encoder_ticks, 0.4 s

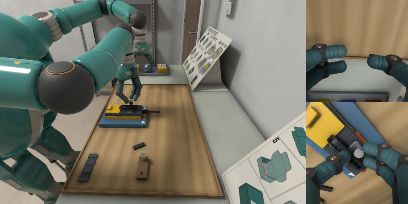R joints 99 29 -65 96 84 -98 35, 437 36 96, 0 0 -100, 64 77 0, 17, tips 0 -18 146, 12 16 146, -12 16 147. L joints 107 79 -87 112 -80 80 -126, 461 258 115, 0 0 -100, -100 0 0, 25, tips 0 21 129, 12 -20 131, -12 -20 130. Torso joints 437. Base. Camera 553 -517 430, -4 84 -54, 100 4 -2
3176,2381,1314,3138,3006,936,2452,17,0,-18,146,12,16,146,-12,16,147,3270,2952,1064,3318,1141,2954,618,25,0,21,129,12,-20,131,-12,-20,130,437,0,0,2048

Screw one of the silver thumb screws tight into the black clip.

3191,2389,1296,3132,3022,954,1869,17,0,-18,146,12,16,146,-12,16,147,3271,2953,1064,3318,1141,2955,618,25,0,21,129,12,-21,130,-12,-21,130,437,0,0,2048
